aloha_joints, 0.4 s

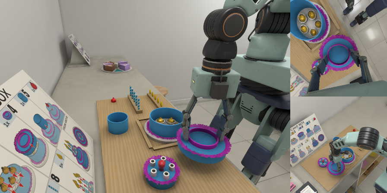R joints -55 43 -36 115 43 36 100, 428 191 101, 0 0 -100, -94 34 0, 83. Torso joints 427. Base. Camera 708 508 383, -29 -87 -40, -95 31 2
[-0.960, 0.746, -0.633, 2.002, 0.750, 0.634, 1.740, 0.60, 0.427, 0.000, 0.000, 0.000]

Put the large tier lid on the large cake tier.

[-0.846, 0.672, -0.709, 2.039, 0.699, 0.687, 1.595, 0.57, 0.427, 0.000, 0.000, 0.000]
